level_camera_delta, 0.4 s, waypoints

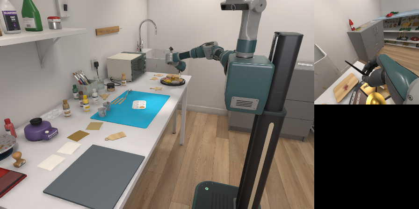R 190 442 1719, -6 64 76, 100 0 8, 4, tips 15 37 124, 24 56 125, 6 56 125, -10 43 56, -22 42 51. Base. Camera 554, 0 41 91, 100 -1 0

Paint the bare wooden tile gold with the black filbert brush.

R498499528500500500496t501516494i498492497m500492496r500500500l500500500 B500500500
